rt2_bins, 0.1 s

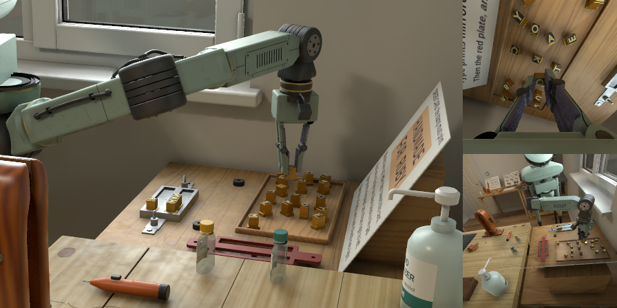R 775 89 89, 0 0 -100, -99 -17 0, 17. Base. Camera 635 -1395 585, 1 95 -31, 100 0 4

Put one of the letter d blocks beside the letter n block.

0 117 126 129 128 127 161 232 128 128 128
